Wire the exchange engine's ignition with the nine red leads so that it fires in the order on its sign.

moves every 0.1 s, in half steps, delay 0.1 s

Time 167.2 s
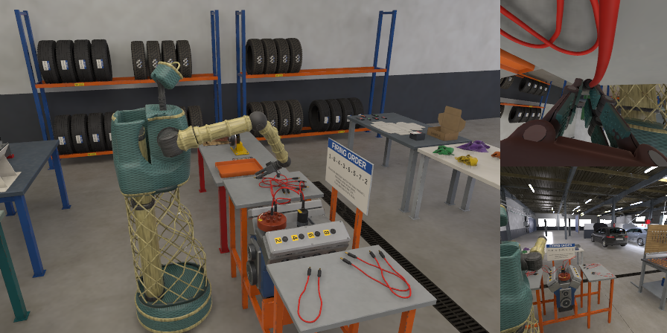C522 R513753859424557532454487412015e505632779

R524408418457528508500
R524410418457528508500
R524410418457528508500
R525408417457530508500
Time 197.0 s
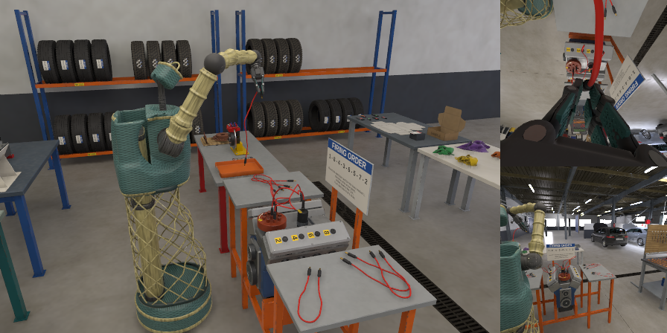C522 R513599835517587453599486508015e448550757

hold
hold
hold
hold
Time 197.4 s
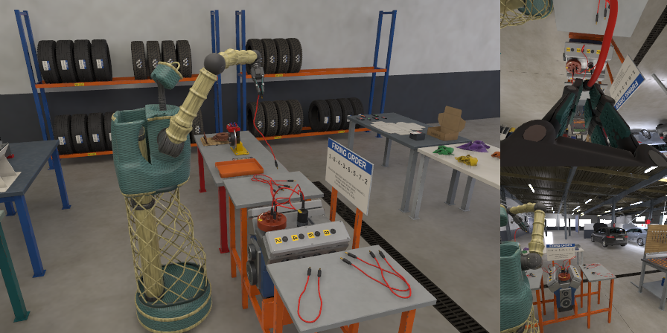C522 R513599835516587453599486508015e448550757

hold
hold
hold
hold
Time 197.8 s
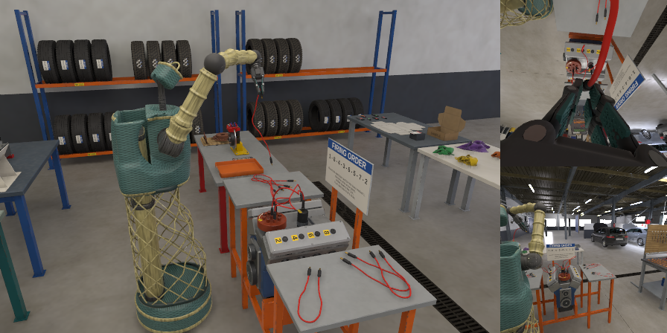C522 R513599835516587453599486508015e448550757

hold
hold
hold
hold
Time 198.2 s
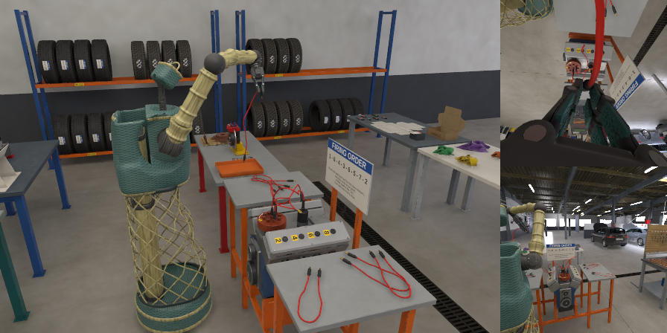C522 R513599835517587453599486508015e448550757

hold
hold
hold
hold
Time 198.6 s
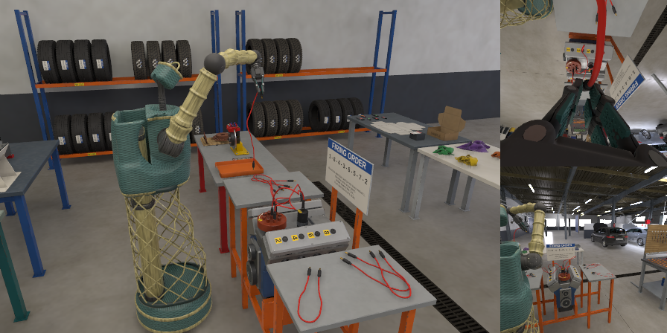C522 R513599835517587453599486508015e448550757

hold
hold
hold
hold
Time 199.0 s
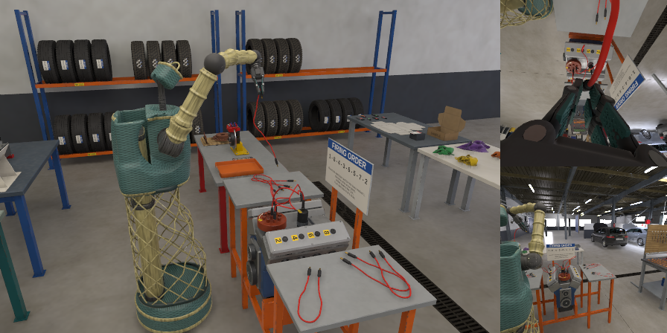C522 R513599835516587453599486508015e448550757

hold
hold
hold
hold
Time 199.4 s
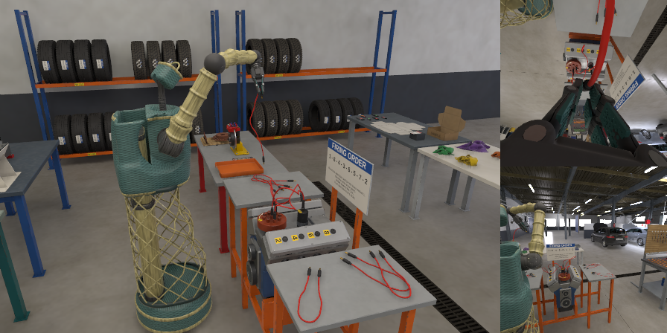C522 R513599835516587453599486508015e448550757

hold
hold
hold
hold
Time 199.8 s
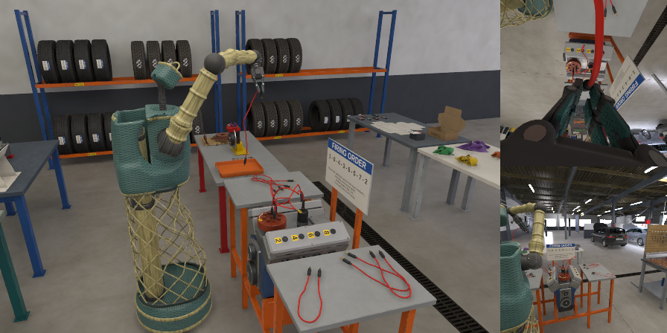C522 R513599835517587453599486508015e448550757

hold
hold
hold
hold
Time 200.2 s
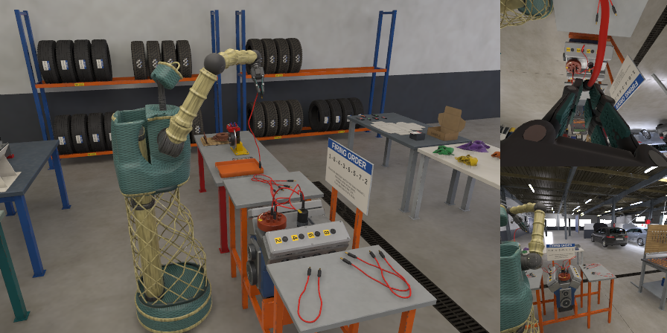C522 R513599835517587453599486508015e448550757

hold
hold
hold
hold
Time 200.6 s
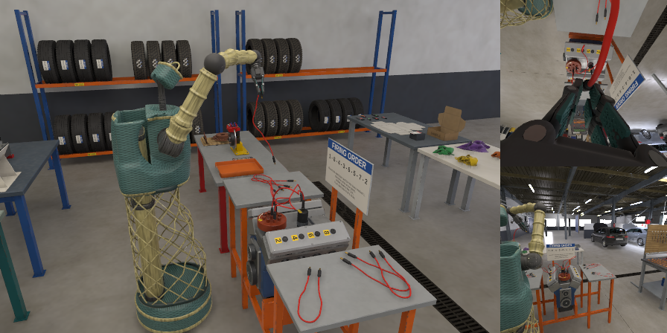C522 R513599835516587453599486508015e448550757

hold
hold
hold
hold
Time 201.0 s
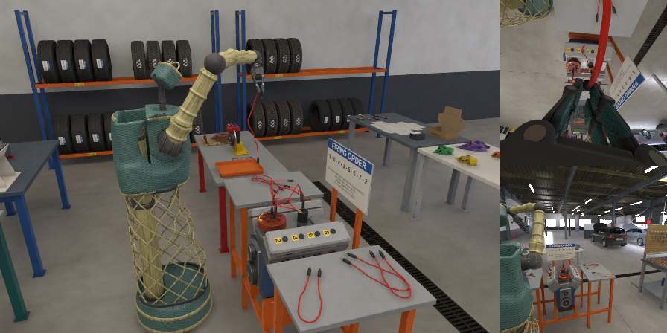C522 R513599835517587453599486508015e448550757

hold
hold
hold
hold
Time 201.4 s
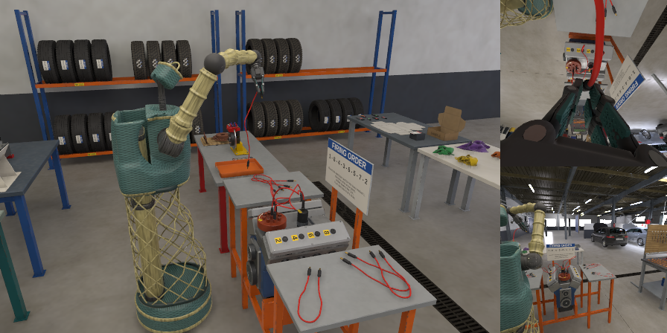C522 R513599835517587453599486508015e448550757

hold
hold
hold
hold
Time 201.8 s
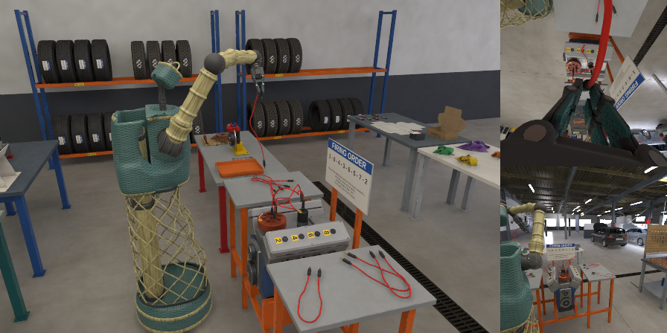C522 R513599835517587453599486508015e448550757

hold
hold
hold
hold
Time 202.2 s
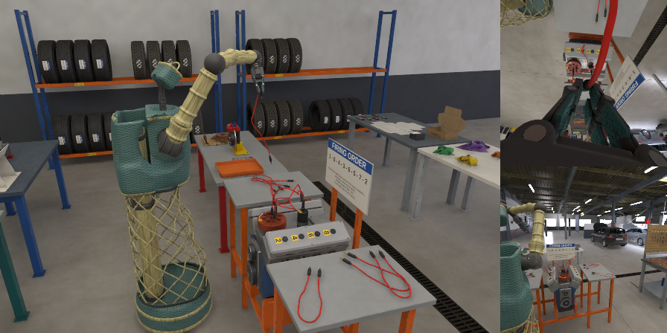C522 R513599835516587453599486508015e448550757

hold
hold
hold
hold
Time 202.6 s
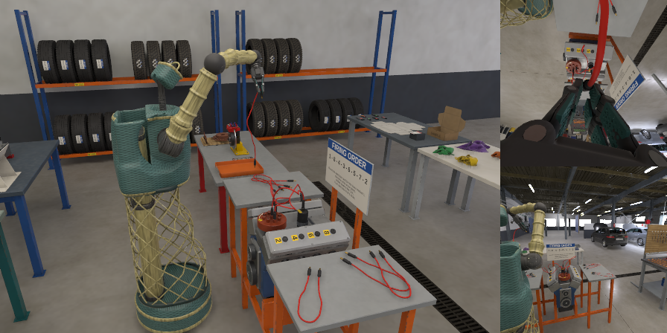C522 R513599835517587453599486508015e448550757

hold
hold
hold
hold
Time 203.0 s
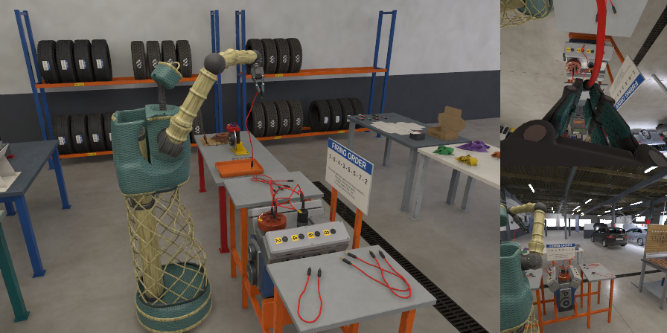C522 R513599835517587453599486508015e448550757

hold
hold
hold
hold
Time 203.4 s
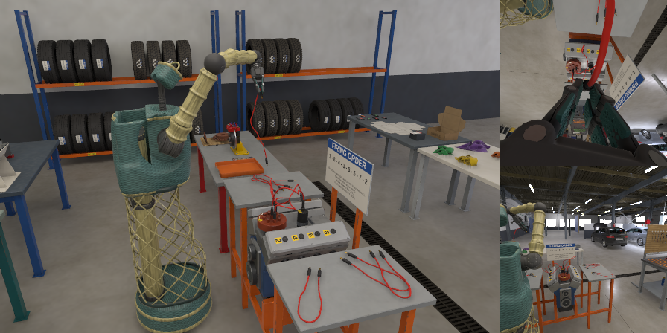C522 R513599835517587453599486508015e448550757

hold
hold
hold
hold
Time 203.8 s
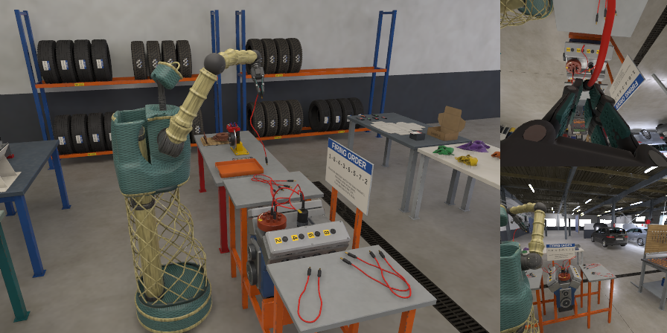C522 R513599835516587453599486508015e448550757

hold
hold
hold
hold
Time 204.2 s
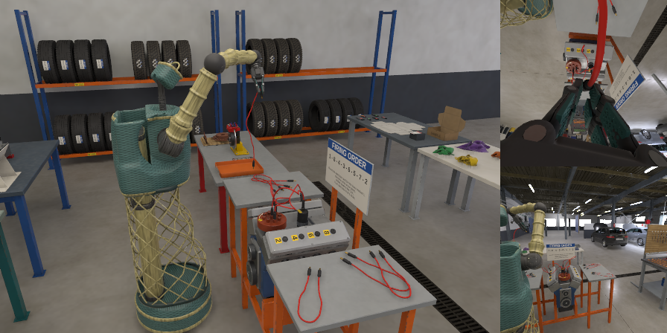C522 R513599835517587453599486508015e448550757

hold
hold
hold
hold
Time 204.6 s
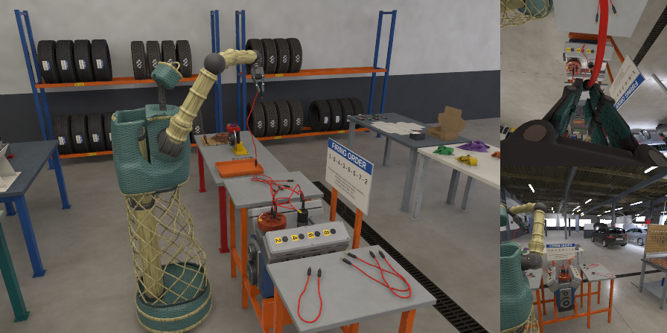C522 R513599835517587453599486508015e448550757

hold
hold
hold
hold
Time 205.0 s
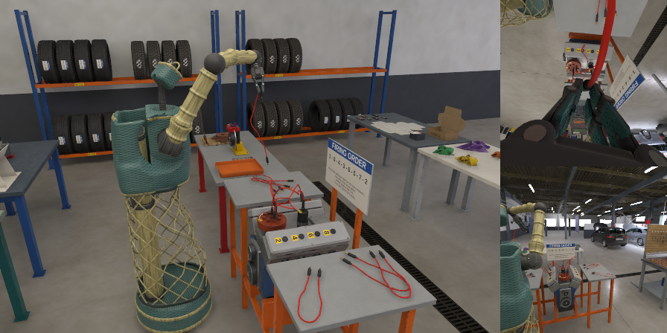C522 R513599835516587453599486508015e448550757

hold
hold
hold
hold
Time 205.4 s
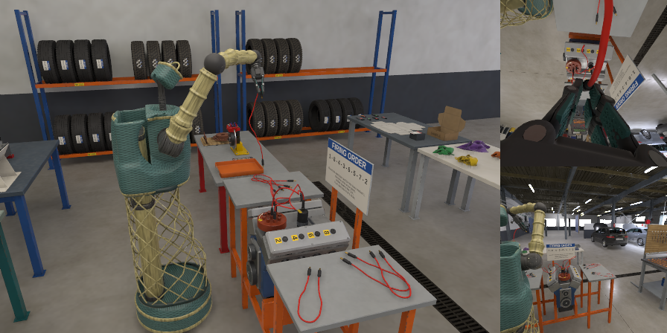C522 R513599835517587453599486508015e448550757

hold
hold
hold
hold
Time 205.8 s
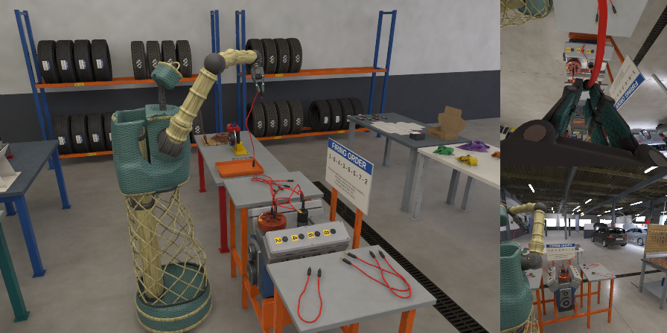C522 R513599835517587453599486508015e448550757

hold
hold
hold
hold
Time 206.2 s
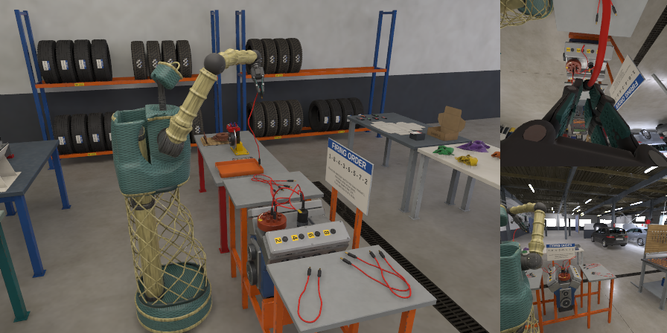C522 R513599835517587453599486508015e448550757

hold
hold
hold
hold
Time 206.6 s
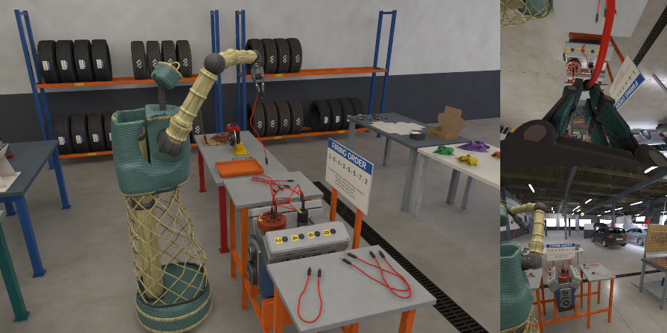C522 R513599835516587453599486508015e448550757

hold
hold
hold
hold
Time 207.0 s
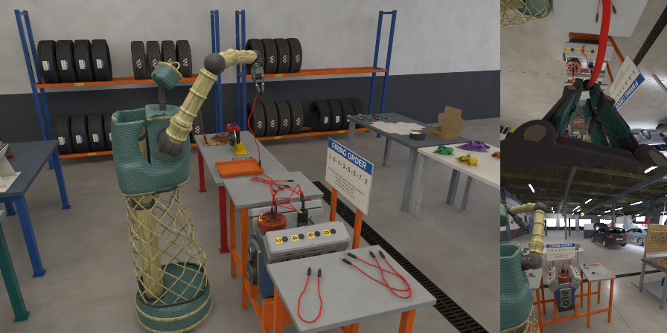C522 R513599835517587453599486508015e448550757

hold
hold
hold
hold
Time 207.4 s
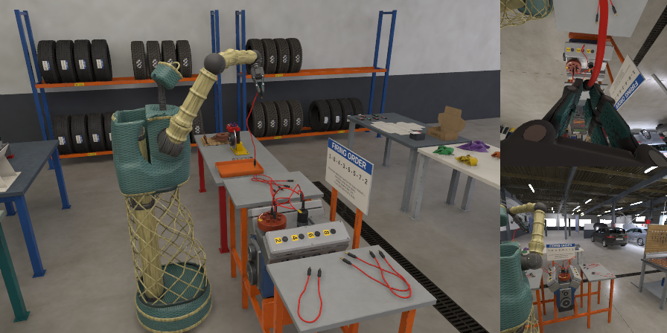C522 R513599835517587453599486508015e448550757

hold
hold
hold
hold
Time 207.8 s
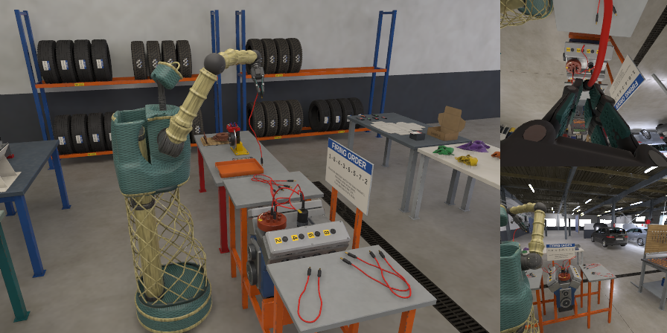C522 R513599835517587453599486508015e448550757

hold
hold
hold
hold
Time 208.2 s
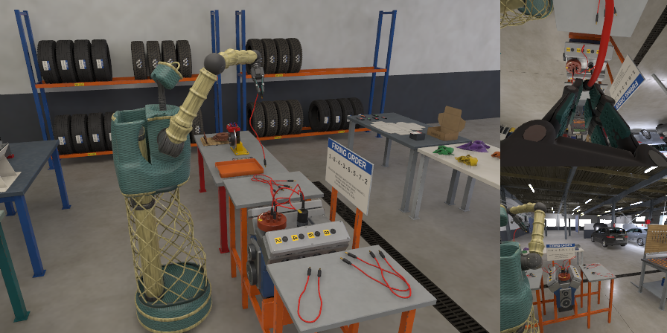C522 R513599835516587453599486508015e448550757

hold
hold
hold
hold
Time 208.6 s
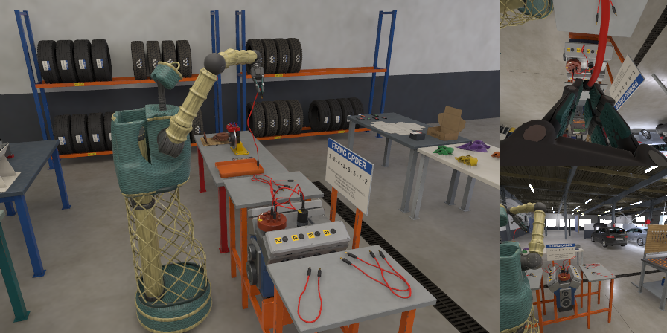C522 R513599835517587453599486508015e448550757

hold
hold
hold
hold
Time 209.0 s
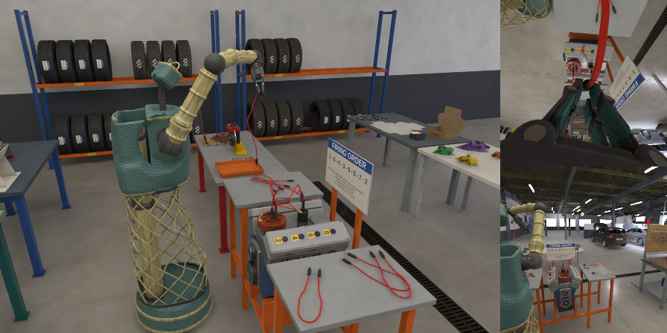C522 R513599835517587453599486508015e448550757

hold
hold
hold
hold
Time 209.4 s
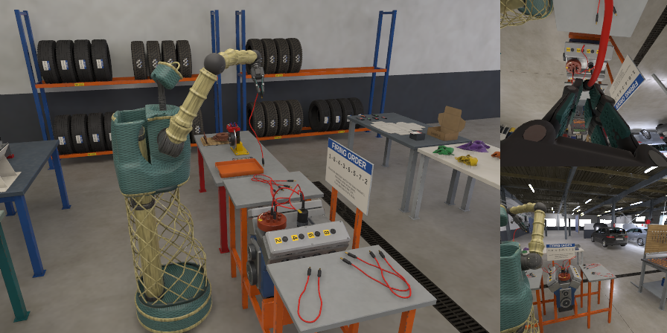C522 R513599835517587453599486508015e448550757

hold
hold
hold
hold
